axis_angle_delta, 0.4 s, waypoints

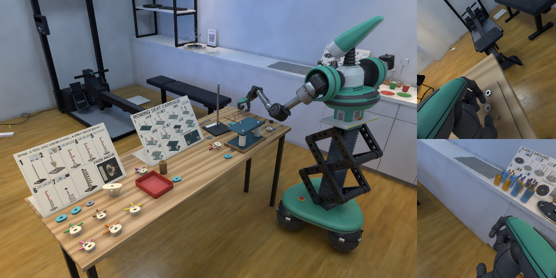R 547 -363 169, 27 22 -94, 64 -77 1, 34, tips 16 13 110, 15 80 110, 6 44 74, -10 40 66, -21 39 60. L 647 281 23, -2 0 -100, -91 -40 2, 13, tips 18 -27 106, 17 -66 107, 7 -44 74, -10 -40 66, -22 -39 60. Base. Camera -1009 1512 940, 76 -43 -49, -49 -87 1

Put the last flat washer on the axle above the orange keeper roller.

right position: -0.1 0.1 0.0; gripper: 3.5; thumb: 0.0 0.0 0.0; index: 0.0 0.0 0.0; middle: 0.0 0.0 0.0; ring: 0.0 0.0 -0.1; little: 0.0 0.0 -0.1
left position: 0.3 -0.3 -0.6; rotation: 0.32 -0.45 0.83 0.7; thumb: 0.0 0.0 -0.1; middle: 0.0 0.1 -0.1; ring: 0.0 0.0 -0.1; little: 0.0 0.0 0.0
base: 0.0 0.0 0.0
